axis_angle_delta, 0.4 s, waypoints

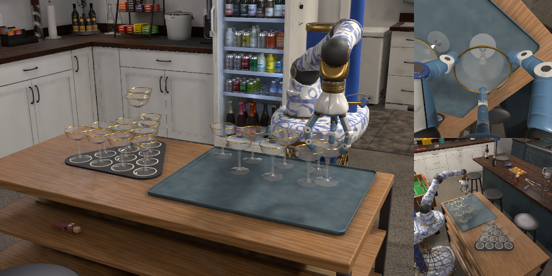R 605 246 178, 1 -1 -100, 100 9 1, 76, tips 0 -45 146, 40 23 146, -41 23 146. Base. Camera 1927 588 633, -84 -46 -31, -47 88 -2

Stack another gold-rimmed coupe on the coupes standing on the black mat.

position: 0.4 -14.9 6.7; rotation: -0.33 0.63 -0.70 0.7; gripper: 6.2; thumb: 0.0 0.8 -0.1; index: -1.3 -0.7 -0.2; middle: 1.3 -0.7 -0.3
base: 0.0 0.0 0.0
